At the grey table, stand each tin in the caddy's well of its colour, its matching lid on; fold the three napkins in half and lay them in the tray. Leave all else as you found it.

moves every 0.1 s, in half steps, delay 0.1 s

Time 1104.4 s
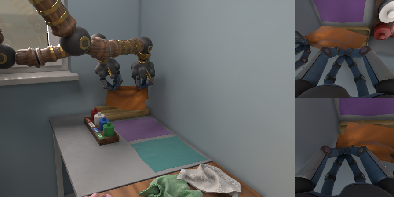C517 R494588604498584553409477533007t500487679i512498677m500513678r488502678e434518481 L455588589520588542465547419008t500515677i513501677m499487677r487500677e344540523

R488498519503498500500 L490498515503496500500
R484498526504494502500 L487500524503496500500
R481498532507494502500 L484500526503496503500
R481498535507496502500 L484498526503494503500
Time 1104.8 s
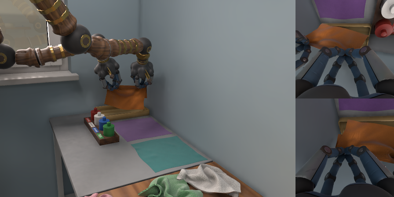C517 R492588608496583555408475531007t500487679i512498677m500513678r488502678e435516483 L453588592519588544467548419008t500515677i513501677m499487677r487500677e344541523

R481498532506496500500 L484496526503494500500
R482496531504496502500t500505498i495502498m500493497r506498497 L484498526504494502500
R484496526504496502500t500504498i496502498m500494497r505498497 L485498522
R488496517504496502500t500505498i495502498m500493497r506498497 L490498515503496500500
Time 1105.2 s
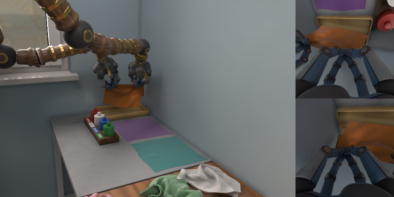C517 R488587617493580559407473526007t500487679i512498678m500513678r488502678e436510489 L449588600515587547469549419008t500515677i513501677m499487677r487500677e344540524

R493498507m500494497 L494498508
hold
hold
Rm500493497
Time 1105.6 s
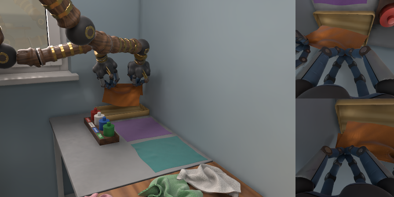C517 R487588619492580560407472525007t500487679i511499678m500513678r488502678e437509490 L448588602514587548471550419008t500515677i513501677m499487677r487500677e344540524

hold
hold
hold
Re503496509 L499496499
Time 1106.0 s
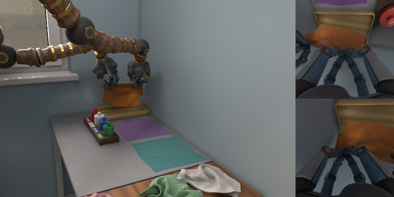C517 R487588619492580560407472525007t500487679i512498678m500513679r488502678e437509490 L448588602514587548471550419008t500515677i513501677m499487677r487500677e344540524

R499496499
Re503508506 Le507512507
Re503518503 Le510518507
Re501520501 Le508520506
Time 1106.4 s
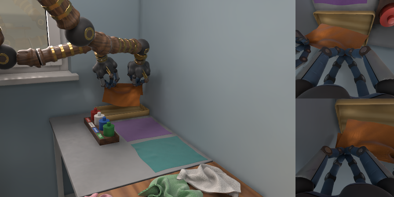C517 R486588619492580560407472525007t500487679i512498678m500513679r488502678e436513490 L448588602514587548471550419008t500515677i513501677m499487677r487500677e344543525

R500494497e503518503 Le511518506
Re503522503 Le511522506
Re503526503 Le513526507
Re503528503 Le513528507
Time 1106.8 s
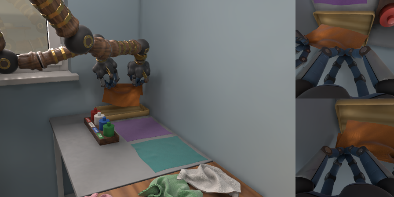C517 R486587619492580560407472525007t500487679i512498678m500513679r488502678e435520489 L448588602514587548471550419008t500515677i513501677m499487677r487500677e345549525

Re504530504 Le514530509
Re504532504 Le514532509
Re504534504 Le515534510
Re504534504 Le517534509
